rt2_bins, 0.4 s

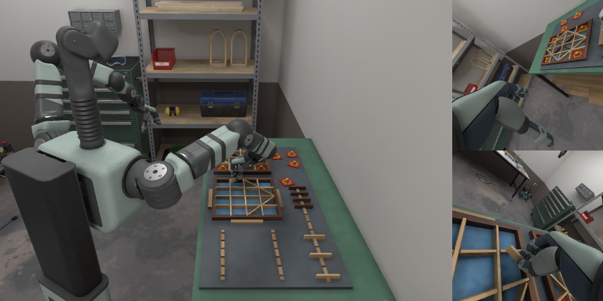R 581 -177 61, -8 6 -99, 26 96 4, 2, tips 13 31 104, 20 46 105, 5 46 105, -8 35 48. L 482 184 253, 0 0 -100, -100 0 0, 81, tips 13 10 103, 18 -89 104, 3 -89 105, -11 -90 102. Base. Camera -457 -706 834, 76 43 -48, 49 -87 1

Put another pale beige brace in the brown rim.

0 128 127 127 126 129 128 254 128 128 128 128 128 128 128 128 128 128 128 128 128 128 128 128 128 128 0 128 128 128 128 128 128 128 128 128 128 128 128 128 128 128
